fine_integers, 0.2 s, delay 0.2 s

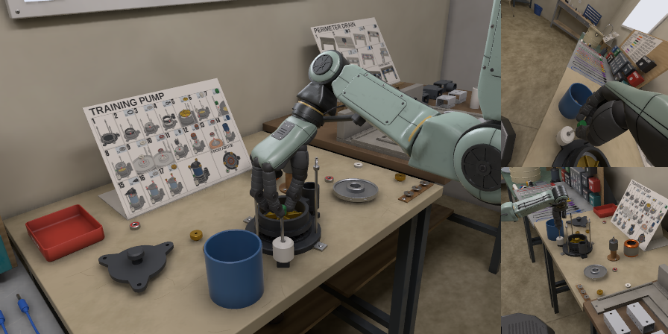R 398 104 134, -1 3 -100, 12 99 2, 8, tips 19 41 149, 31 67 150, 8 68 150, -14 52 67. Base. Camera -148 509 516, 78 -48 -40, -55 -83 -6
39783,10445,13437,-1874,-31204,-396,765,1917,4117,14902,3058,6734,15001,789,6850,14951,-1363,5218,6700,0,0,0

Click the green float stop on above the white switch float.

39782,10347,12534,-1895,-31172,-350,0,2119,5943,14307,2956,5825,14695,790,6130,14631,-1361,5222,6693,-1,0,0
